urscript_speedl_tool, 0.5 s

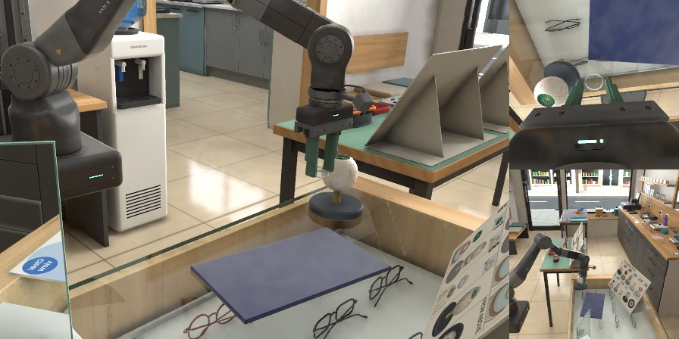R 139 333 923, 0 100 0, -74 0 -67, 40. Camera 1264, 2 35 94, 100 -4 0

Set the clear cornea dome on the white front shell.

speedl(in_tool([-0.059, -0.179, -0.047, 0.00, 0.00, 0.00]), a=5)
rq_move(169)
